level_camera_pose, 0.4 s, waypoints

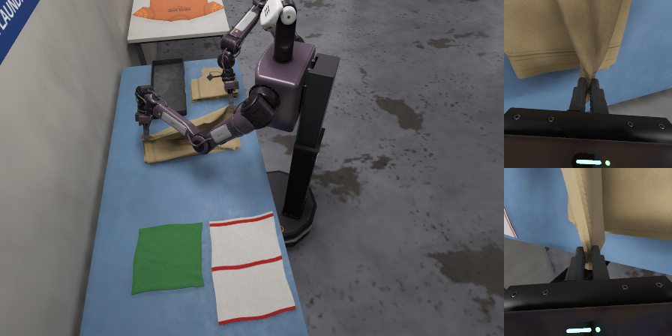R -101 943 1102, 9 86 -50, -15 51 85, 11. L -508 1007 955, -15 90 -40, 16 -38 -91, 6. Base. Camera 1105, 0 80 60, 100 0 0
R475736526509586450485551585011 L373752489485590460516462409006 B500500500

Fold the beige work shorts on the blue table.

R474744533510584446485555582005 L372756492487587453515455412006
